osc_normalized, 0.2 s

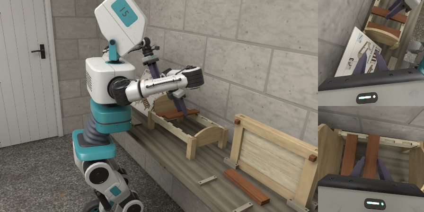R 452 -60 150, 43 6 -90, 16 -99 1, 47. L 405 223 268, 27 -33 -91, -78 -62 -1, 34. Base. Camera -247 -1327 731, 37 86 -36, 92 -38 4

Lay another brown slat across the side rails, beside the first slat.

[0.005, 0.033, -0.011, 0.006, -0.002, 0.029, 0.42, 0.000, 0.000, 0.000, 0.000, 0.000, 0.000, 0.48, 0.000, 0.000, 0.000]
